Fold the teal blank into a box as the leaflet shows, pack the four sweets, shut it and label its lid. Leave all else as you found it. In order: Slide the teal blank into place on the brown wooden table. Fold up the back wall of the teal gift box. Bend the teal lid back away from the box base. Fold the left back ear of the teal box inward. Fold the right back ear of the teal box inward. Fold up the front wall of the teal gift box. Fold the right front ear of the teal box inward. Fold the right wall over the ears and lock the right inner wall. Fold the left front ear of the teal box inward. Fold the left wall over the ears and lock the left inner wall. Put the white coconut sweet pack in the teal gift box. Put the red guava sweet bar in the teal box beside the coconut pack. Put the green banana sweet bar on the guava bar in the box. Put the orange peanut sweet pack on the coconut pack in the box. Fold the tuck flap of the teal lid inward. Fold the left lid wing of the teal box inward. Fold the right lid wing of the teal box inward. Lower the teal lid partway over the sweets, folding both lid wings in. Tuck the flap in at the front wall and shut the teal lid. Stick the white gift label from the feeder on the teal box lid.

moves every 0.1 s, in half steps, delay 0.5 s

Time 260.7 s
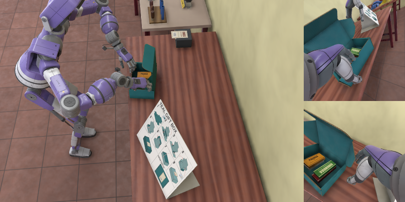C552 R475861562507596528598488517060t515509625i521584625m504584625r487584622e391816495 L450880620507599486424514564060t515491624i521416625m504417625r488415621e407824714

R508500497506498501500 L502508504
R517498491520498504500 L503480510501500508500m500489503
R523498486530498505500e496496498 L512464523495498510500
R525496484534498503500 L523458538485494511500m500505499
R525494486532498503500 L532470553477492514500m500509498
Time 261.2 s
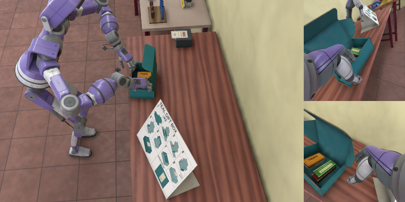C552 R476861562507596528598488517060t515509625i521584625m504584625r487584622e391816495 L450880620507599486424514564060t515491624i521416625m504416625r488415621e407824714

R525498486532498505500 L539474564473492516500m500509498
R525496488534498503500 L542476568471490516500
R525498488534498503500 L542476570469488515500
R529496494534498503500 L540478570469488515500
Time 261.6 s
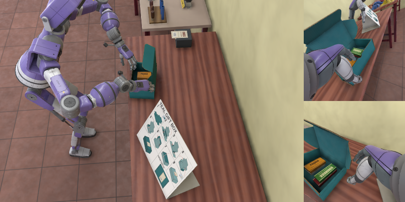C552 R480860560504589545598487517060t515509625i521584625m504584625r487584622e390815495 L452875624501598482422512562065t515491624i521416625m504407627r488415621e405819718

R532496503534498503500 L542478570469490515500
R538494519532498503500 L545480564469490515500
R545492540526498504500 L543482556469490513500
R538492543520498504500 L549482542471492512500e509518493
